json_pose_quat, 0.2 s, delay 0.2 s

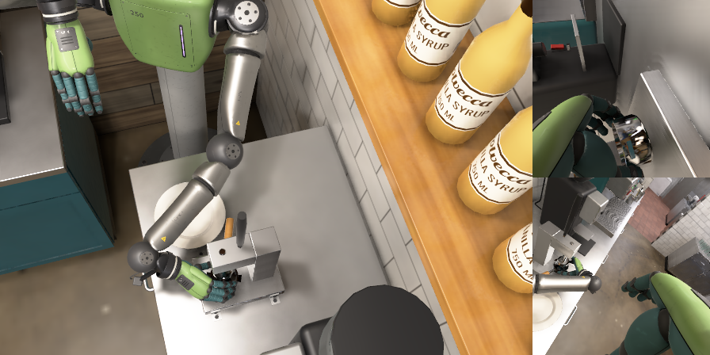R 462 0 547, 0 0 -100, 89 46 0, 96, tips 15 -12 123, 21 106 124, 4 106 125, -13 107 122, -28 104 102. L 660 304 70, -56 59 -59, -74 -68 2, 65, tips 16 -11 125, 21 -91 126, 4 -91 126, -12 -84 122, -28 -86 109. Camera 994 404 1443, -42 -3 -91, -21 98 7
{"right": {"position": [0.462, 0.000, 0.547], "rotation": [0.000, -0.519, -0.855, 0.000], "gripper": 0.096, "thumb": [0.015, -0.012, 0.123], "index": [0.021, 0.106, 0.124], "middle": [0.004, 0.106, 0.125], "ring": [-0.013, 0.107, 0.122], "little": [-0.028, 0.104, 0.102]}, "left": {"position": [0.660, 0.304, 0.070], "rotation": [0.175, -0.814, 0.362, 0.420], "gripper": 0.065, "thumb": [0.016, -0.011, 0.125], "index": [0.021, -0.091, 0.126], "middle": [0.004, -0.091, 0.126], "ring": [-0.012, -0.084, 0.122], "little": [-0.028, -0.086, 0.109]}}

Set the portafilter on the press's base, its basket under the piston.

{"left": {"position": [0.659, 0.303, 0.061], "rotation": [0.175, -0.813, 0.362, 0.421], "gripper": 0.050, "thumb": [0.015, -0.046, 0.117], "index": [0.020, -0.068, 0.125], "middle": [0.005, -0.077, 0.124], "little": [-0.028, -0.086, 0.110]}}
